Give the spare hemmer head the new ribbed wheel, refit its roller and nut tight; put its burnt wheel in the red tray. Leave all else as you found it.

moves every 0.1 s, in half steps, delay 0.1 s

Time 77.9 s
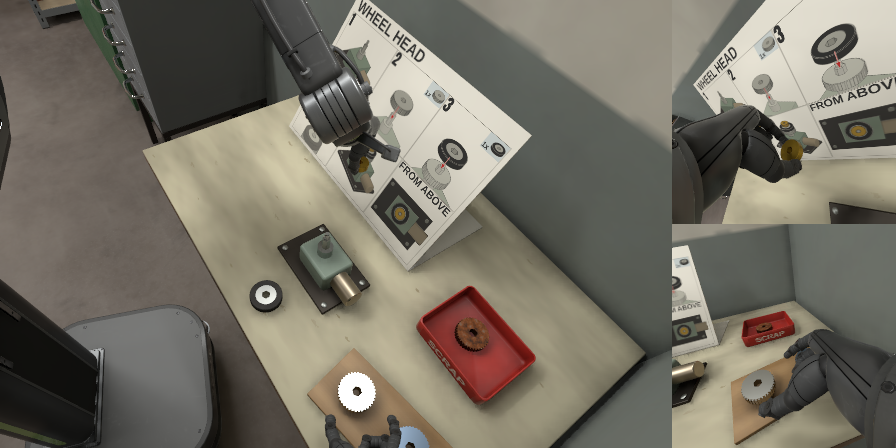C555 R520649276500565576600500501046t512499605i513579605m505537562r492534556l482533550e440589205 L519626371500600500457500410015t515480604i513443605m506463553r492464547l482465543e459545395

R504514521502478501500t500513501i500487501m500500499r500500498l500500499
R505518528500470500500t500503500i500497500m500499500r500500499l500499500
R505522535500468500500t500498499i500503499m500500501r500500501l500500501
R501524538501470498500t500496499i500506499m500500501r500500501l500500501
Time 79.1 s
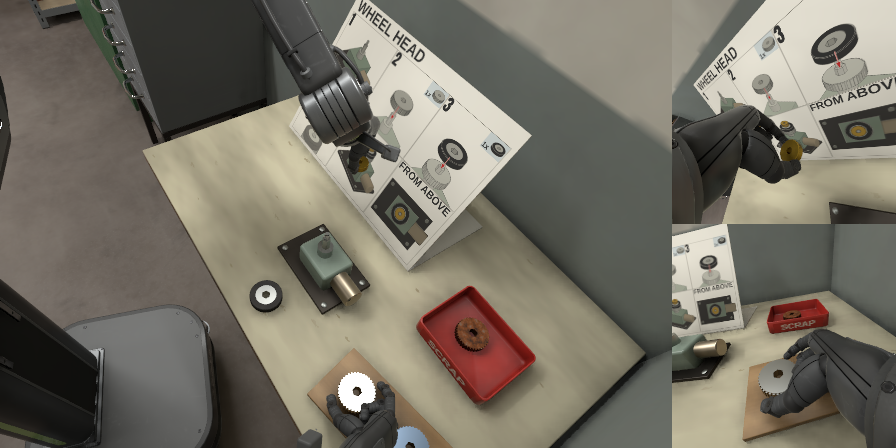C555 R519657287480564574597500526041t512502604i513577605m505537562r492534556l482533550e443607215 L519626371500600500457500410014t514480604i513443605m506463553r492464547l482465543e459545395

Rt500509500i500491500
Rt500513500i500487500
Rt500504500i500496500
Rt501514499i501486499m500500498r500500498l500500498
Rt502526496i502475496m500500497
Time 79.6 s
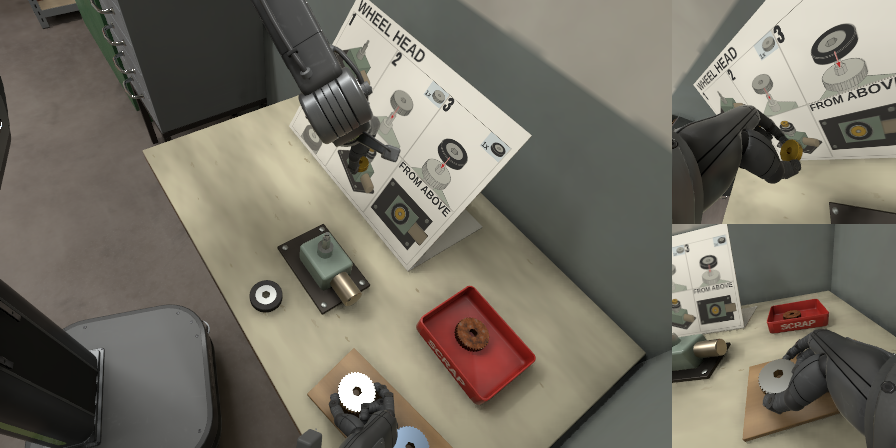C555 R519657287480564574597500526033t512508604i512571605m505537562r492534556l482533550e443607215 L519626371500600500457500410014t514480604i513443605m506463553r492464547l482465543e459545395

R497496501t502530494i503470494r500500497l501500498
R497492501t503532492i504469492m500500497l501501498
R497484503r500500498
R497468507i503469492m500500497r500500498l500500498
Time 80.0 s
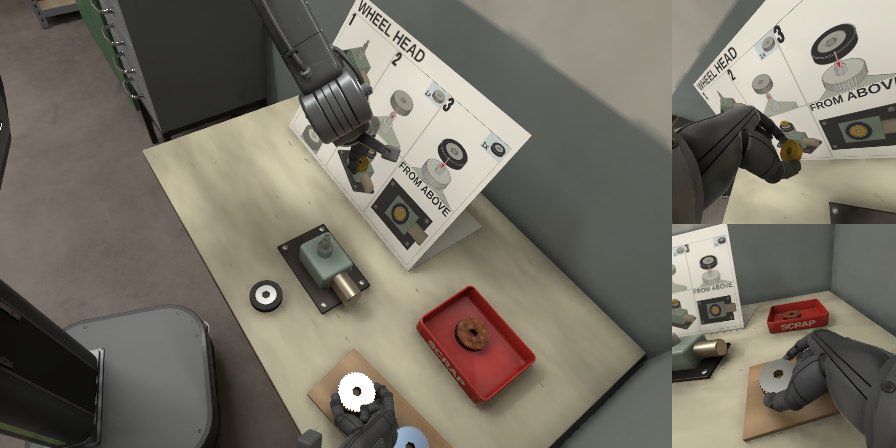C555 R519657287480564574597500526031t512509605i513570605m505537559r492534553l482533548e443606215 L519626371500600500457500410014t514480604i513443605m506463553r492464547l482465543e459545395

R494450515500502500500r500500498l500500498
R490432533500504500500 Lt500484496
R483422556500506500500m500500498r500500498l500500498
R479416580500508500500
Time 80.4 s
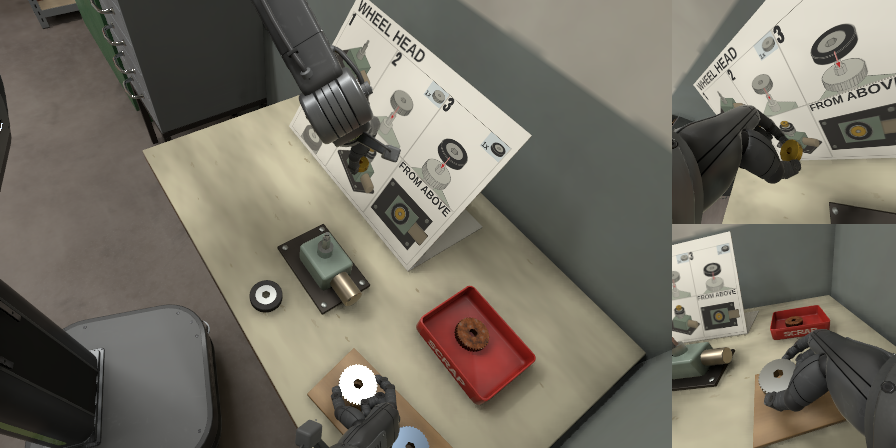C555 R519651289481564574597500525031t511510605i513570605m505537556r492534551l482534545e444602213 L519626371500600500457500410014t514480604i513443605m506463553r492464547l482465543e459545395

R473416599500508500500
R470420611503508499500t505531492m500501498r500501498l500501499
R467426618503510499500
R467444623503512499500
